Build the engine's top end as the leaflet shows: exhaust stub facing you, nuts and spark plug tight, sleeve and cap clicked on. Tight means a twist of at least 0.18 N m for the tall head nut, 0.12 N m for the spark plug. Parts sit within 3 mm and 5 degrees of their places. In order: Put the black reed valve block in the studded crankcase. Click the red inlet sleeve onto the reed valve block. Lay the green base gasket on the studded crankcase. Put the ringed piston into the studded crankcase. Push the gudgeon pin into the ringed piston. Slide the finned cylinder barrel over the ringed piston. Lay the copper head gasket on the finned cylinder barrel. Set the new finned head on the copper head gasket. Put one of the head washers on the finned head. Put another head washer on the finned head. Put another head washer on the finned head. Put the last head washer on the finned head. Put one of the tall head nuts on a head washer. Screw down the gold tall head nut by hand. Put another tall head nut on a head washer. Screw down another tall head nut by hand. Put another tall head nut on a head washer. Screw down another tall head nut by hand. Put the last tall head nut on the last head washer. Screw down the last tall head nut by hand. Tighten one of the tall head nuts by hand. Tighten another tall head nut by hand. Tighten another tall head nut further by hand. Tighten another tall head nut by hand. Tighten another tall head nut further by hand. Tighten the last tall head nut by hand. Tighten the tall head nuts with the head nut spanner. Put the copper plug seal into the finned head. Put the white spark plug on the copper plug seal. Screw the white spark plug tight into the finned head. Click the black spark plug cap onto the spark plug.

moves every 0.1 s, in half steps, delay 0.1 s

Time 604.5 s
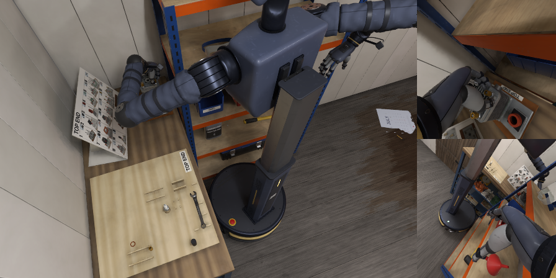C556 R646723494500600500412500452096t515488623i521606624m504606625r487607622l472604602e668623451 L426737502501600500490500401029t515475625i524431626m506431625r490460566l478461559e427683399

L498500498500424502500
L496498501500462502500
hold
hold
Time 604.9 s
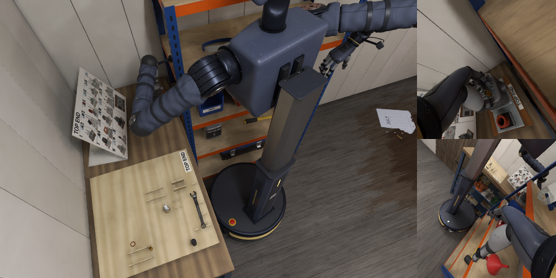C556 R646723494500600500412500452096t515488623i521606624m504606625r487607622l472604602e668623451 L426737502501600501540501408029t515475625i524431626m506431625r490460566l478461560e435694399

L500502498
hold
hold
L502500500
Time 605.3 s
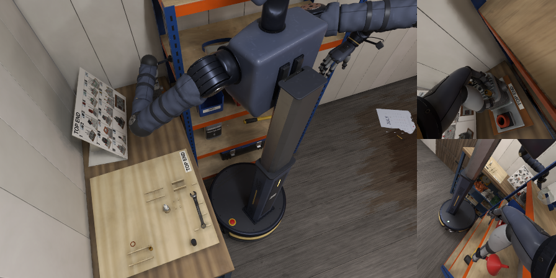C556 R646723494500600500412500452096t515488623i521606624m504606625r487607622l472604602e668623451 L426737502501600500540500408029t515475625i524431626m506431625r490460566l478461560e435694399

hold
hold
hold
hold
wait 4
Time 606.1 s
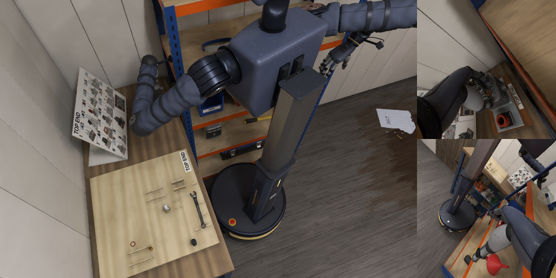C556 R646723494500600500412500452096t515488623i521606624m504606625r487607622l472604602e668623451 L426737502500600500540500408029t515475625i524431626m506431625r490460566l478461560e435694399

L498500500
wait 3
L498498500t500494500i500506500m500505500
L496498501
Lt500494499i500507499m500505500
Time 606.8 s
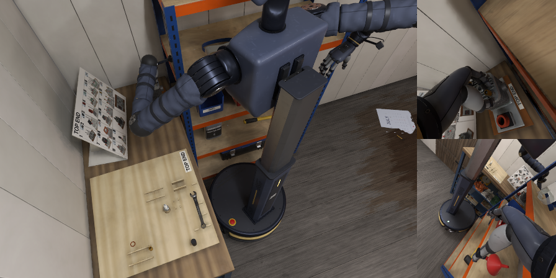C556 R646723494500600500412500452096t515488623i521606624m504606625r487607622l472604602e668623451 L426737502500600500540500408029t515475625i524431626m506432625r490460566l478461560e435694399

Lt500495500i500507500m500505500
Lt500496500m500505500
L500500498500506500500t500501500i500505500m500505500
L500500500498536500500i500507499m500505500
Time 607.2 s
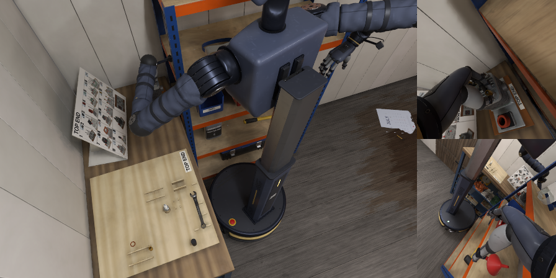C556 R646723494500600500412500452096t515488623i521606624m504606625r487607622l472604602e668623451 L426737502500600500540500408013t515468625i524441626m506440625r490460566l478461560e435694399

L500502502498570500500i500506500m500505500
L498500500500586500500i500501500m500505500
L498500498502588500500t500496499i499502499m500502499
L500500500502590500500t501487497i498507497m499504497r500500498l501500498
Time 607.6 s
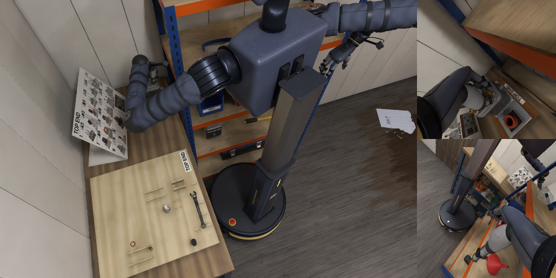C556 R646723494500600500412500452096t515488623i521606624m504606625r487607622l472604602e668623451 L426737502500600499498499400009t515470624i524446626m506445626r490460566l478461560e430688399

L502500500500590498500t502479493i497511495m499508495r500500497
L502498500500590498500t502479492i497513494m499508495r500500497l501500497
L502498502500590500500t502480492i497514494m500508496r500500497
L502498502500590500500t502481493m500507497r500500497l501500498
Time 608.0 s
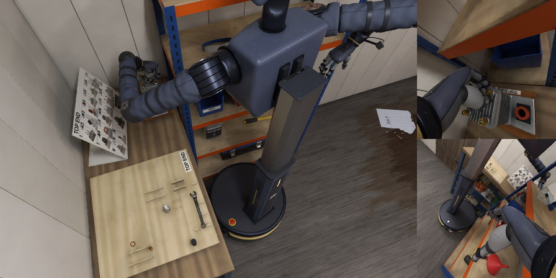C556 R646723494500600500412500452096t515488623i521606624m504606625r487607622l472604602e668623451 L426737502500600500436500423003t515465623i524445626m505448623r490460564l479461557e428684410

L502498502500584500500r500500497l500500498
L504496501500552500500t502481493r500500497l500500498
L502496500500520500500
L502498500m500505498r500499497l500499498
